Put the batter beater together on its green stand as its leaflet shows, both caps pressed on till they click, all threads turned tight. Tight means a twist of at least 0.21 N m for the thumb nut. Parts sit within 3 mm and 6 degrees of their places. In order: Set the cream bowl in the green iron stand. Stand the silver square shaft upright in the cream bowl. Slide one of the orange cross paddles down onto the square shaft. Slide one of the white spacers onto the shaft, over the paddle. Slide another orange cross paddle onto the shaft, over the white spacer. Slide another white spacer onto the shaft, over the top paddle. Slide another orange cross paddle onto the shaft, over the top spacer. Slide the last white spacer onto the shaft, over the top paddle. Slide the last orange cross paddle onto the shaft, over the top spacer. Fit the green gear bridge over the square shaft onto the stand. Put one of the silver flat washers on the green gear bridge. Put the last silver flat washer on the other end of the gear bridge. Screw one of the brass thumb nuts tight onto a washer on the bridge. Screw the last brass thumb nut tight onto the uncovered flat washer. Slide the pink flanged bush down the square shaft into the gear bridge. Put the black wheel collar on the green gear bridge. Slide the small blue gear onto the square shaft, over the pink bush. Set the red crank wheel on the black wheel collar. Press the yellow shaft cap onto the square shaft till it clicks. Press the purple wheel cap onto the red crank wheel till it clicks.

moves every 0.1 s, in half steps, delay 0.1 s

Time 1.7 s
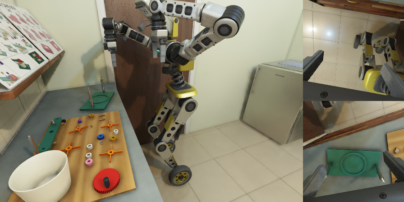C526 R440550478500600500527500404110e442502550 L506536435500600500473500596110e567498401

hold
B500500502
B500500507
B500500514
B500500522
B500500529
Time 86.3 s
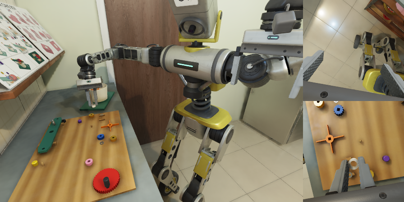C526 R423583420511593465405499469019e450535503 L563536334500600501432500573110e633498332

R477458605
R476458603e547510541
R475458601e540514530 Le499502503
R473458602
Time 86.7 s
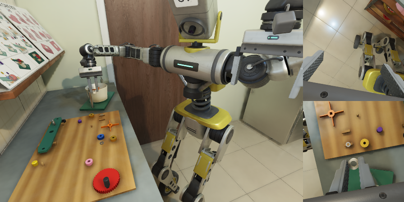C526 R418574442511593465405500468019e461536512 L563536334500600501432500573110e633499333

R471458603502498499500
R468464604
R466470601
R466480592
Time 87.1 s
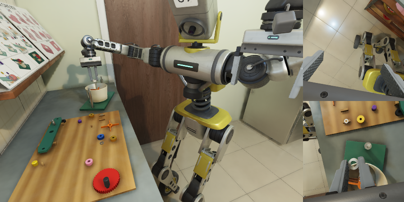C526 R411566464512593466405500467019e466537515 L563536334500600500432500573110e633499333

R471492577e501504497
R480510553e500504500
R487524530e503504501
R495520513
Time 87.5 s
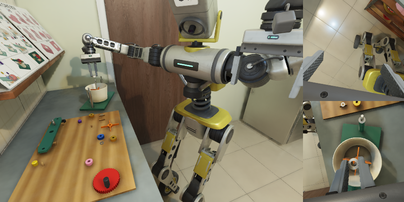C526 R407568477512593466406500467019e466537515 L563536334500600500432500573110e633498332

hold
hold
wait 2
R497504499
R497508499
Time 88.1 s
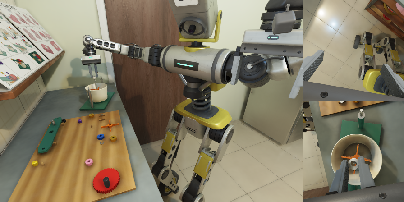C526 R407568477512593466405500467019e466538515 L563536334500600500432500573110e633498332

R500512500
R500514500
R500510500
hold
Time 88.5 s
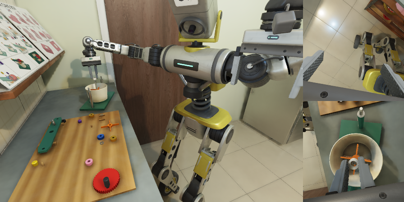C526 R407571477512593466405500467019e467538516 L563536334500600500432500573110e633498332

hold
hold
R500526500
R500554500
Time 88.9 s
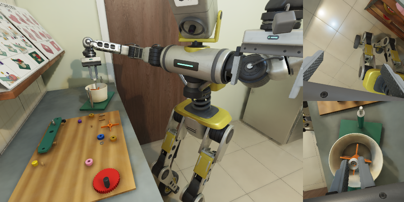C526 R407573477512593466405500467019e467538516 L563536334500600500432500573110e633498332

R501564502
R500558500
R500544500
R500528500
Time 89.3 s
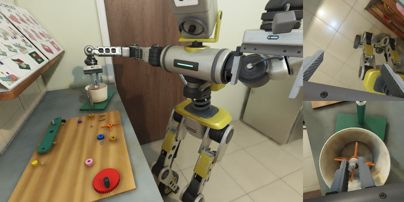C526 R407585477512593466405500467019e469538517 L563536334500600500432500573110e633498332

R500512500
hold
R500502500
hold
R500502500500500500510
